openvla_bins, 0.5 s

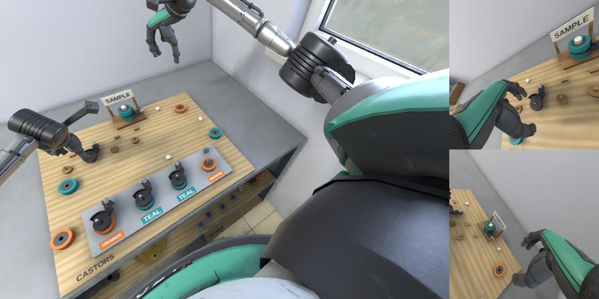R -186 -300 560, -5 58 81, -87 -43 25, 62, tips 15 8 124, 24 85 125, 6 85 126, -10 40 66, -22 39 60. L -442 11 542, -4 58 81, 81 49 -32, 62, tips 15 -8 124, 24 -85 125, 6 -85 126, -10 -40 66, -22 -39 59. Base. Camera 555, 5 -58 -81

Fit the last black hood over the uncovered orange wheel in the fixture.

128 128 128 128 128 128 166 128 128 128 128 128 128 128 128 128 128 128 128 128 128 128 117 126 154 129 129 130 164 128 128 128 128 128 128 128 128 128 128 128 128 128 128 128 128 128 128
